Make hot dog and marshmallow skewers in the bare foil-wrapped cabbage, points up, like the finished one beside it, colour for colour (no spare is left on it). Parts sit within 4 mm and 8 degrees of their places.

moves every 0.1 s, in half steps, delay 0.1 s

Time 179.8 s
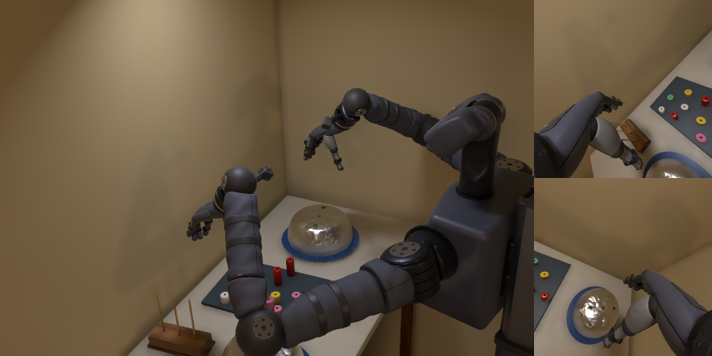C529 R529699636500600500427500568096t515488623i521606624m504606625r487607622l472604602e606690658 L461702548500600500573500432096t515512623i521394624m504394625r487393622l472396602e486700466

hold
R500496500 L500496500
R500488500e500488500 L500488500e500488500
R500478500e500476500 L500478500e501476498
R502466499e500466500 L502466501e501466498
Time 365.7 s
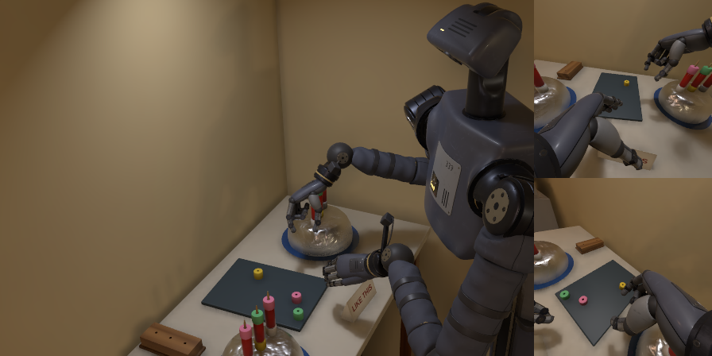C529 R511737601498592460400500505028t515517625i515576625m507544574r490540566l479539560e614712624 L540745570507575566599500489096t515512623i521394624m504394625r487393622l472396602e572720456

R472554415500492500500
R473554416500492500500
R475556418499490502500e472530451
R478558428499492502500
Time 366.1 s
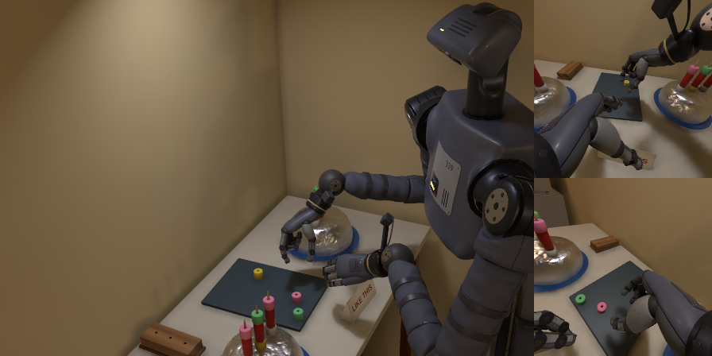C529 R506749583501591460400500498028t515517625i515576625m507544574r490540566l479539560e607718615 L540745570507575566599500489096t515512623i521394624m504394625r487393622l472396602e572720456

R486556453500496500500
R494548478500498500500
R499530496
hold
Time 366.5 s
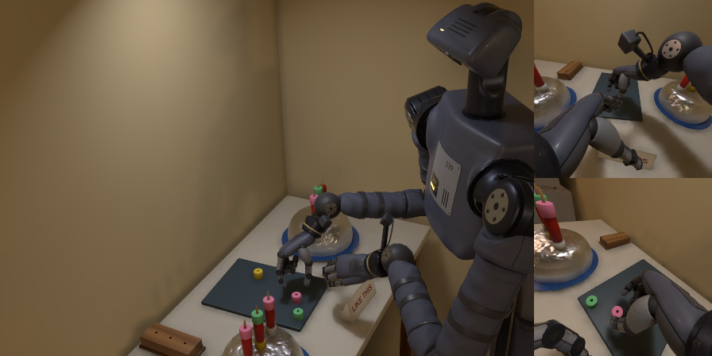C529 R504758576502591460400500495028t515517625i515576625m507544574r490540566l479539560e605721610 L540745570507575566599500489096t515512623i521394624m504394625r487393622l472396602e572720456

hold
hold
hold
R500514500t500506499i499496500
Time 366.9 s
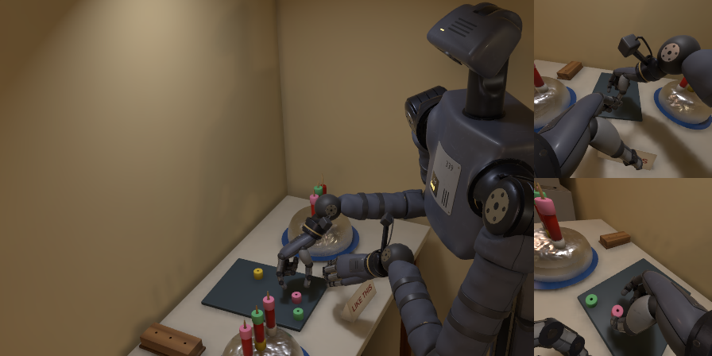C529 R504758576502591460400500496028t515517625i515576625m507544574r490540566l479539560e606720610 L540745570507575566599500489096t515512623i521394624m504394625r487393622l472396602e572720456

R500530500
R502540499t500505500i500496500
R501538498t500503500i500495500
R500530500t500503500
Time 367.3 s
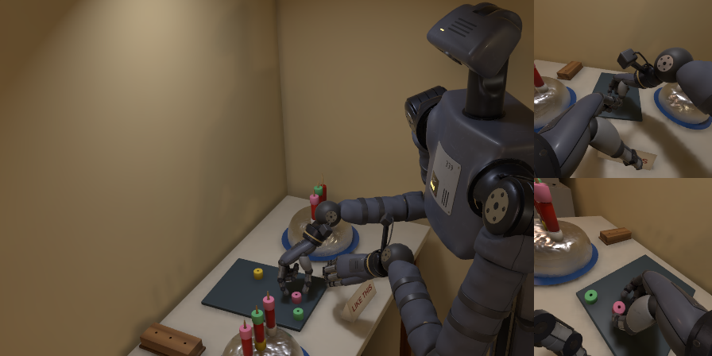C529 R504766576502591459400500496019t515523624i515572625m507544574r490540566l479539560e606721609 L540745570507575566599500489096t515512623i521394624m504394625r487393622l472396602e572720456

R500518500t500504500i500496500
Ri500495500
Rt500503500
R500500500t500504500i500495500
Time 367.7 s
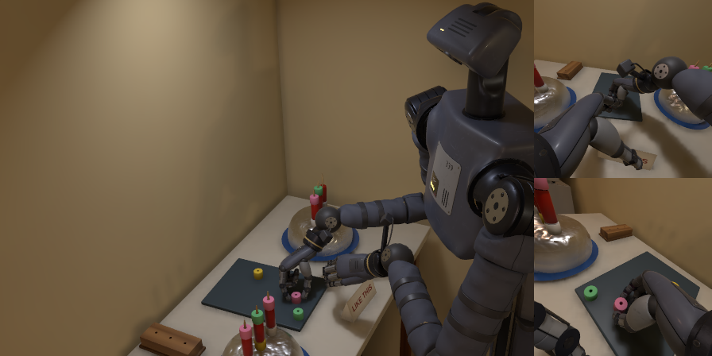C529 R504768576502591459400500496013t515527624i515566625m507544574r490540566l479539560e606721609 L540745570507575566599500489096t515512623i521394624m504394625r487393622l472396602e572720456

Rt500499500i500499500
R500496500t500503499i501496499m500500499r500500499l500500499
R500472500m500500497r500500497l500500498
R501442502t500505499i500496499l501500497
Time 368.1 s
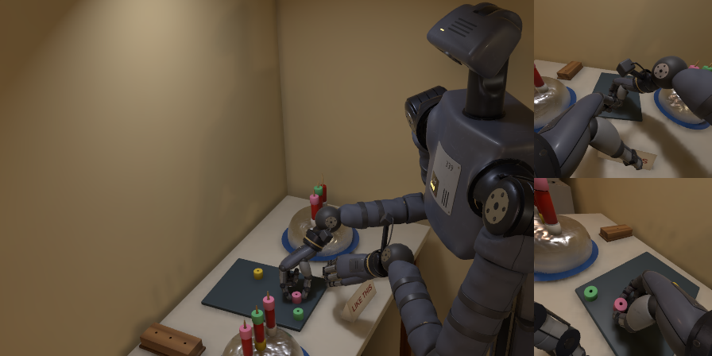C529 R504766576502591459400500496012t515527624i515565625m507544572r490540565l479539559e606721609 L540745570507575566599500489096t515512623i521394624m504394625r487393622l472396602e572720456

R508422517500502500500i500496499m500500497r500500497
R518416534500504500500m500500497l500501498
R529418554500506500500t501504499r499501498e526480534
R538424566498508499500
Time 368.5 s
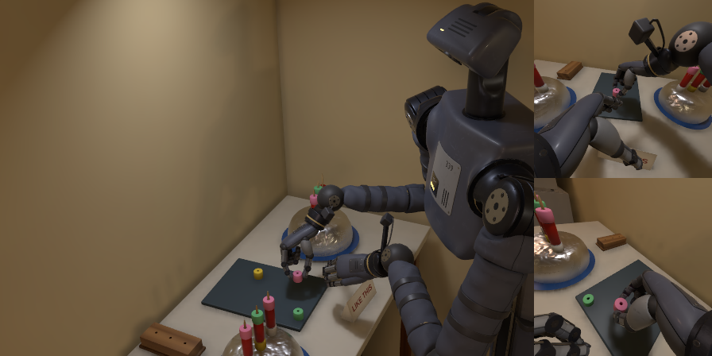C529 R507749583500592460400500499011t515528624i515564625m507544569r490540562l479540556e609718615 L540745570507575566599500489096t515512623i521394624m504394625r487393622l472396602e572720456

R540424571498508499500
R540424573500508500500
R538426573500508500500
R538426573501508498500
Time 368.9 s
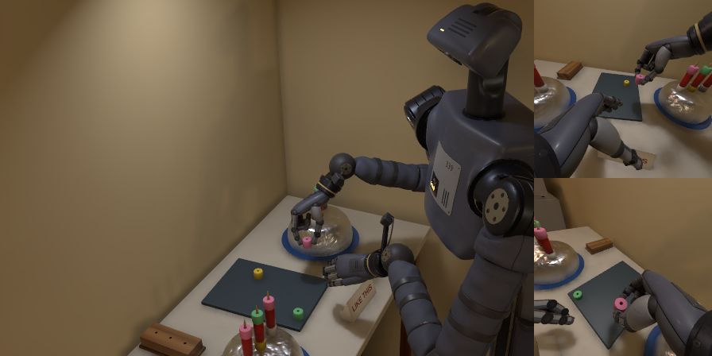C529 R515733599497591459400500505010t515529624i515564625m507544568r490541561l478540556e618710624 L540745570507575566599500489096t515512623i521394624m504394625r487393622l472396602e572720456

R538424573501508498500
R540424573500508500500e529468523
R540426573500508500500
R540428573500508500500
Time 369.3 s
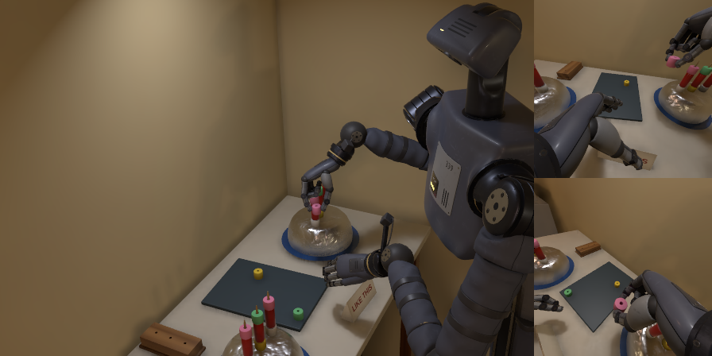C529 R524717614495591460401500511010t515529624i515564625m507544568r490541561l478540556e624703630 L540745570507575566599500489096t515512623i521394624m504394625r487393622l472396602e572720456

R536432579500508500500
R537440585498508499500
R534454594499510498500
R530470602501510498500
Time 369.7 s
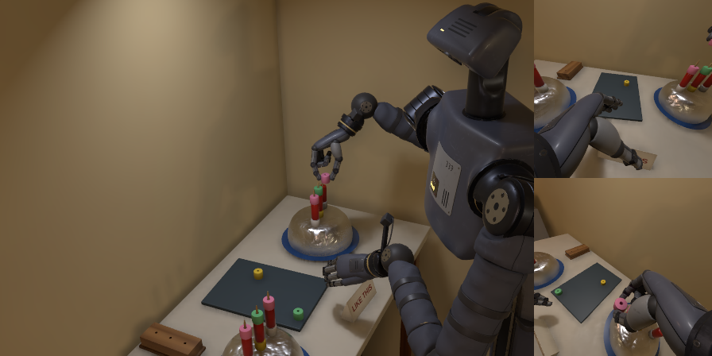C529 R531704633493591460402500518010t515529624i515564625m507544568r490541561l478540556e627697633 L540745570507575566599500489096t515512623i521394624m504394625r487393622l472396602e572720456

R523494606500510500500
R516516606500510500500
R508534600500510500500
R503542588502510501500
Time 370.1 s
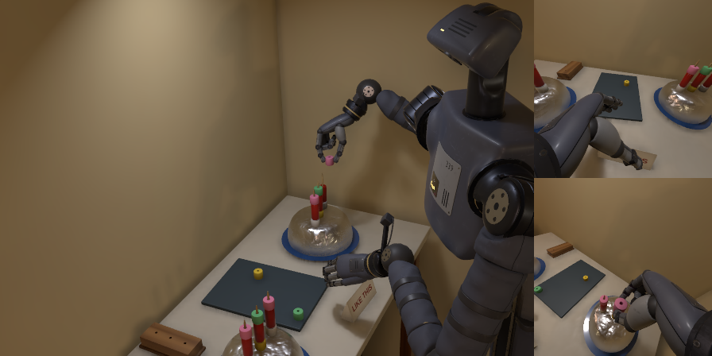C529 R535706655490591460403500525010t515529624i515564625m507544568r490541561l478540556e626696636 L540745570507575566599500489096t515512623i521394624m504394625r487393622l472396602e572720456

R501544573502508499500
R501540558502506499500
R499530541502504501500
R499520527
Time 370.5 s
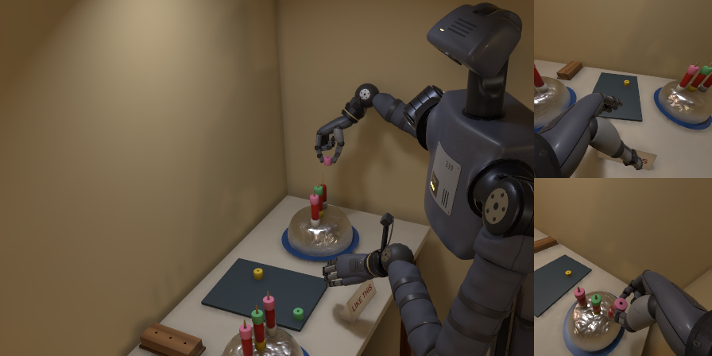C529 R534714668488591461404500529010t515529624i515564625m507544568r490541561l478540556e624696637 L540745570507575566599500489096t515512623i521394624m504394625r487393622l472396602e572720456

R499510512500502500500
hold
hold
hold
hold
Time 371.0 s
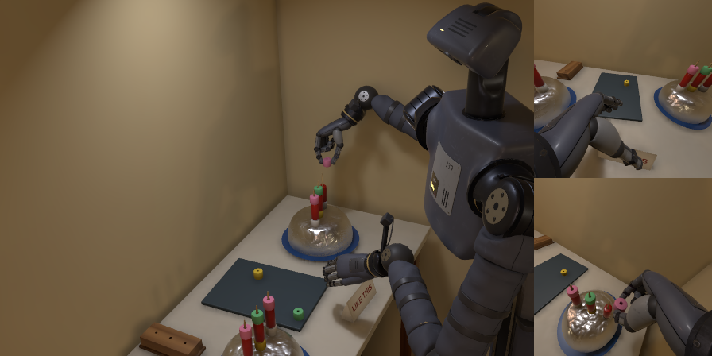C529 R534715670488591461405500530010t515529624i515564625m507544568r490541561l478540556e623696637 L540745570507575566599500489096t515512623i521394624m504394625r487393622l472396602e572720456

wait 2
R491502487
R480504476
R478504473
R485504479
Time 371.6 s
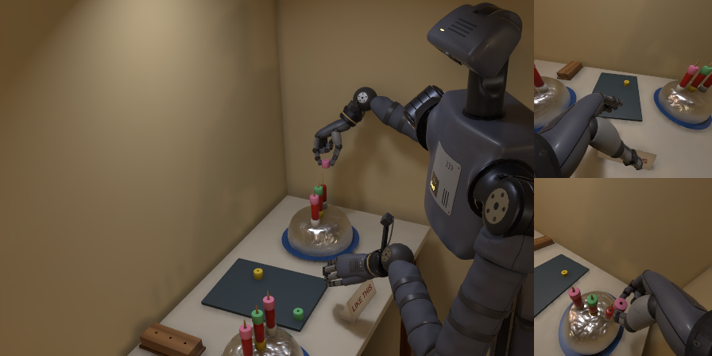C529 R532716667488591461405500530010t515529624i515564625m507544568r490541561l478540556e623697637 L540745570507575566599500489096t515512623i521394624m504394625r487393622l472396602e572720456

R491504487
R495506495
R498506499
R500506500
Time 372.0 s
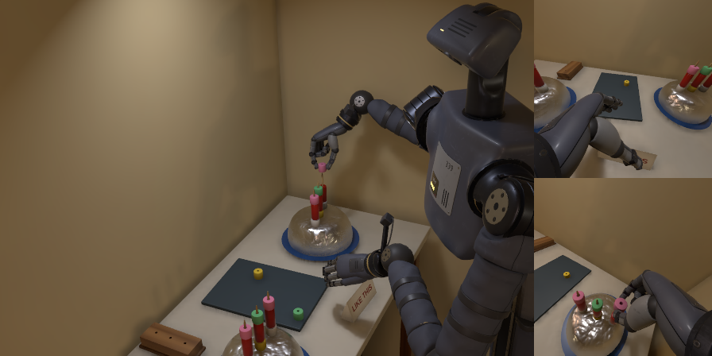C529 R530717664488591461405500530010t515529624i515564625m507544568r490541561l478540556e622698636 L540745570507575566599500489096t515512623i521394624m504394625r487393622l472396602e572720456

R500506500
R500506500
R502510501
R502512499
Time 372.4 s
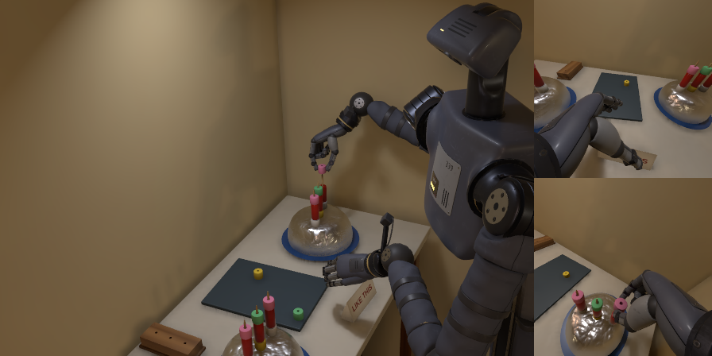C529 R530718664488591461405500530010t515529624i515564625m507544568r490541561l478540556e622698636 L540745570507575566599500489096t515512623i521394624m504394625r487393622l472396602e572720456

R501508498
hold
R500500500
hold
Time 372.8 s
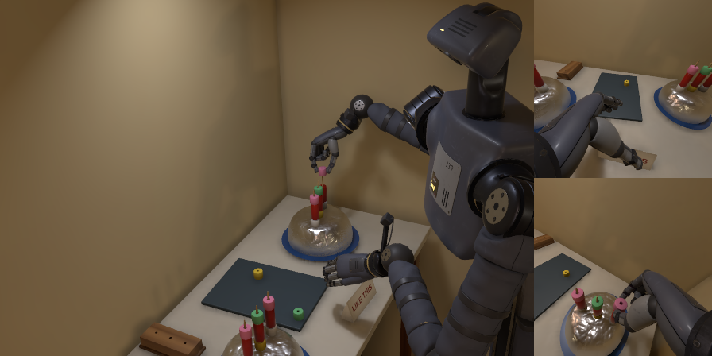C529 R530720664488591461405500530010t515529624i515564625m507544568r490541561l478540556e623699635 L540745570507575566599500489096t515512623i521394624m504394625r487393622l472396602e572720456

hold
R498522499
R498544499
R498544499
R500532500
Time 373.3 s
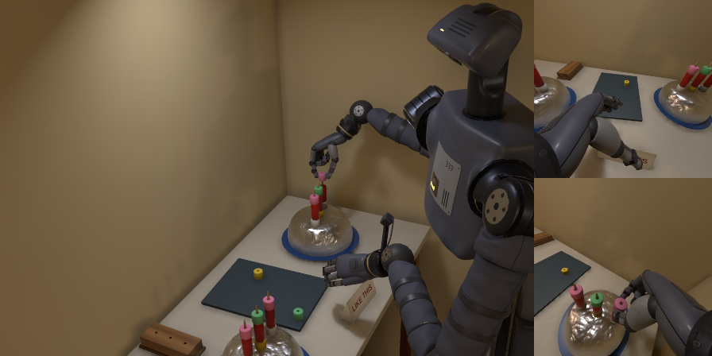C529 R530727664488591461405500530010t515529624i515564625m507544568r490541561l478540556e622701633 L540745570507575566599500489096t515512623i521394624m504394625r487393622l472396602e572720456

R500516500
hold
hold
R500502500t501502500l500500499
R500504500t500501500i500499500l500500499
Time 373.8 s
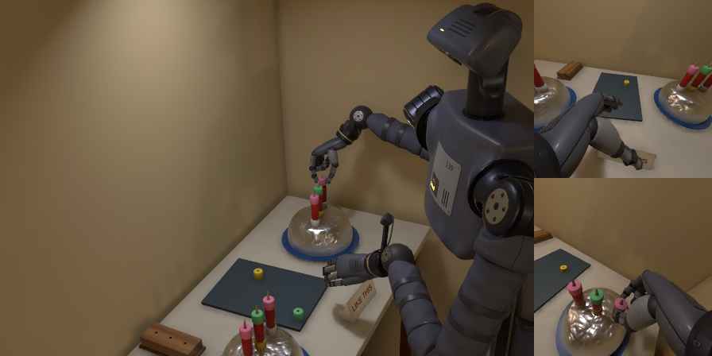C529 R530729664488591461405500530010t515529624i515564625m507544568r490541561l478540556e622701633 L540745570507575566599500489096t515512623i521394624m504394625r487393622l472396602e572720456

R500500500t500499500i500501500l500500501
R500494500t500498500i500503500l500500501
R501486502t500497500i500504500
R504478507t500496500i500504500
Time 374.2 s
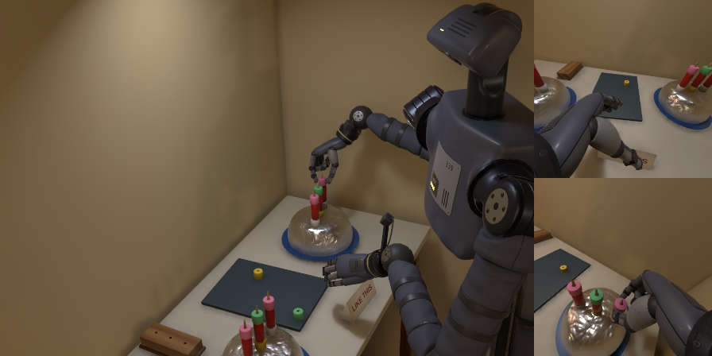C529 R530728664488591461405500530014t515526624i515567625m507544568r490541561l478540556e622701633 L540745570507575566599500489096t515512623i521394624m504394625r487393622l472396602e572720456

R506462516t500488500i500512500m500500502r500500502l501500501
R506446522t500480500i500519500l501499502
R506430522t500482500i500518500m500500505r500500502l501499503
R507422519t500489500r500500502l500500502
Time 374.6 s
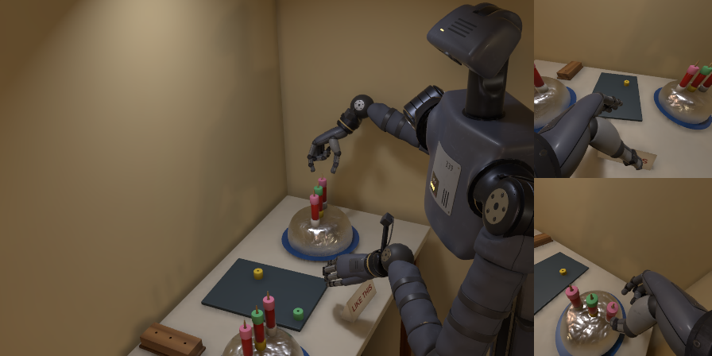C529 R531717669488591461405500530041t515509624i515585625m507544571r490541563l479539558e622697637 L540745570507575566599500489096t515512623i521394624m504394625r487393622l472396602e572720456

R504428509r500500502
R501442502m499500501
R500466500l501500501
Rr500500501
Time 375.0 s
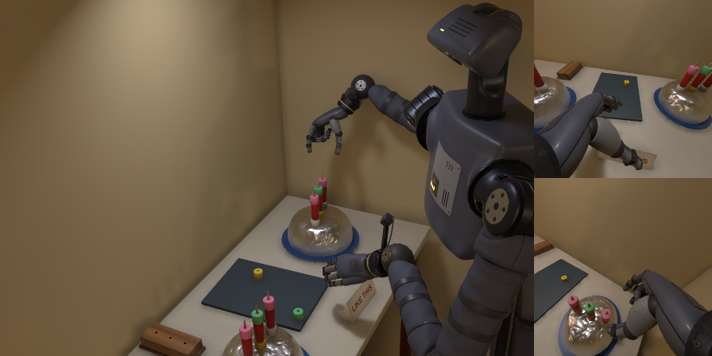C529 R531705670488591461405500530047t515504624i515589625m506544574r490541565l478539559e621693642 L540745570507575566599500489096t515512623i521394624m504394625r487393622l472396602e572720456

hold
hold
hold
hold
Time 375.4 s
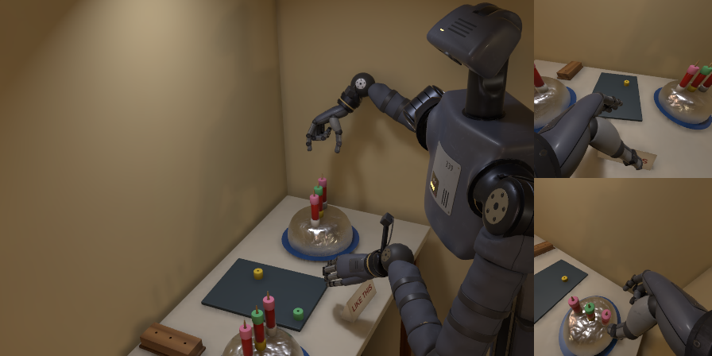C529 R531705670488591461405500530047t515504624i515589625m506544574r490541566l479539560e620693642 L540745570507575566599500489096t515512623i521394624m504394625r487393622l472396602e572720456

hold
hold
hold
hold
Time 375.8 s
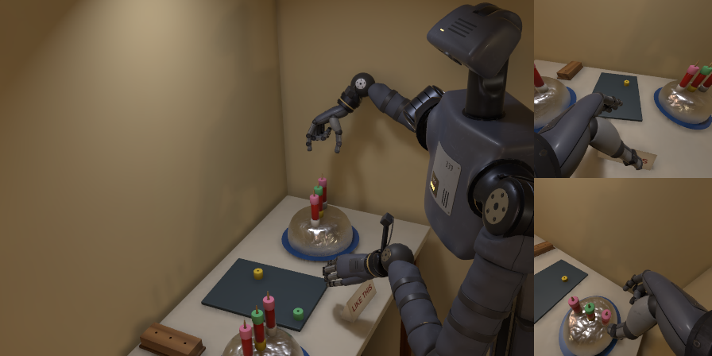C529 R531705670488591461405500530047t515504624i515589625m506544574r490541566l479539560e620693642 L540745570507575566599500489096t515512623i521394624m504394625r487393622l472396602e572720456

done
